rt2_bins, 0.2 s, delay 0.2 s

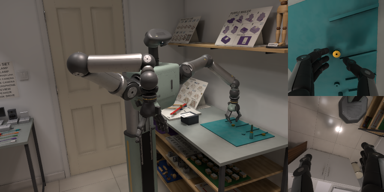R 379 -346 374, 0 -1 -100, 0 100 -1, 126, tips 0 -75 145, 23 74 147, 0 74 147, -23 74 147. L 202 727 61, 0 0 -100, 65 76 0, 36, tips 0 27 145, 23 -27 146, 0 -26 147, -23 -26 146. Base. Camera 1058 -966 800, -73 63 -27, 67 74 -5

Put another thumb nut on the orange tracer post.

0 128 128 128 128 128 128 0 128 128 128 128 128 128 128 128 128 128 128 128 128 128 128 128 128 128 182 128 128 128 128 128 128 128 128 128 128 128 128 128 128 128
